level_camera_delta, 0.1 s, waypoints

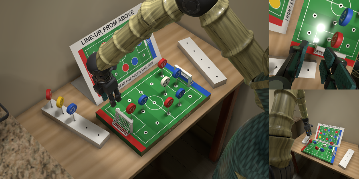R -87 1276 1045, 15 98 15, 72 -1 -69, 35. Camera 1462, 0 76 65, 100 0 0

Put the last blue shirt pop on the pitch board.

R445504499501504500500
